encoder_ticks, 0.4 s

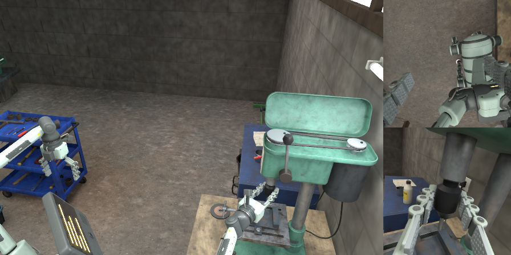R joints 37 145 -38 120 18 -23 -64, 468 -614 1241, 87 -50 1, -50 -87 0, 38. L joints -6 145 50 86 -29 115 -140, 356 215 1259, 0 0 -100, 0 -100 0, 116. Torso joints 291. Camera -408 -487 2010, 85 18 -50, 20 -98 0
2467,3695,1615,3414,2249,1782,1323,38,1985,3702,2611,3026,1716,3357,457,116,291

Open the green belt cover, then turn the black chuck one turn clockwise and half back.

2269,3672,1855,3423,2514,1312,1213,27,1985,3702,2611,3024,1717,3359,457,116,290
